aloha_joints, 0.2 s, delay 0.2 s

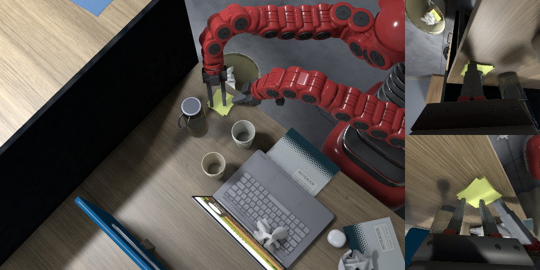R joints 101 32 -29 5 37 -36 -75, 525 -524 773, 35 36 -87, -71 71 0, 32. L joints -32 32 -19 3 -2 -24 11, 479 -483 773, 28 -51 -82, 88 48 0, 0. Torso joints 396. Camera 924 -24 2245, -18 -29 -94, -67 73 -10
[-0.553, 0.560, -0.339, 0.053, -0.039, -0.419, 0.185, 0.00, 1.757, 0.558, -0.497, 0.092, 0.654, -0.635, -1.302, 0.40, 0.396]

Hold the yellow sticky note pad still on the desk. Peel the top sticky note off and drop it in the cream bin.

[-0.563, 0.562, -0.332, 0.048, -0.034, -0.416, 0.181, 0.00, 1.745, 0.558, -0.491, 0.089, 0.653, -0.633, -1.310, 0.28, 0.396]
